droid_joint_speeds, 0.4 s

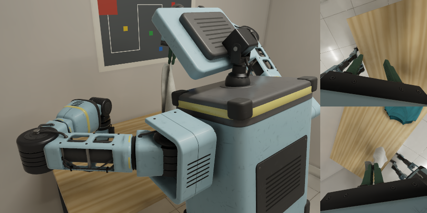R joints 138 20 -92 77 -66 102 106, 464 -94 562, 20 1 -98, -72 -68 -15, 6. L joints 101 58 -92 113 90 -89 -64, 414 284 239, -1 0 -100, 88 -48 0, 60. Torso joints 509. Base. Camera -378 550 779, 76 -52 -39, -57 -82 -2

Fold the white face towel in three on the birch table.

[0.00, 0.00, 0.00, 0.00, 0.00, 0.00, 0.00, 0.94, 0.00, 0.00, 0.00, 0.00, 0.00, 0.00, 0.00, 0.46, 0.000, -0.004, 0.040, 0.000]
